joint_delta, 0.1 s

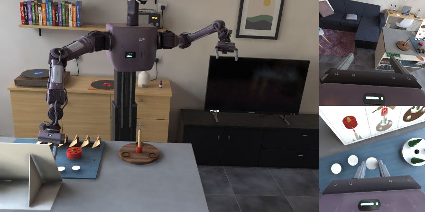R joints 74 54 -103 51 -42 -5 -59, 617 -545 57, 37 -21 -91, -50 -87 0, 37. L joints 104 139 -72 109 -76 41 -122, 274 550 420, 79 -30 -53, -32 -95 5, 110. Torso joints 894. Base. Camera 2029 -566 855, -87 34 -36, 34 94 5

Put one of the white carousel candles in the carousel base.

R519522505605486458495494 L500499500499500500500500 B500500500
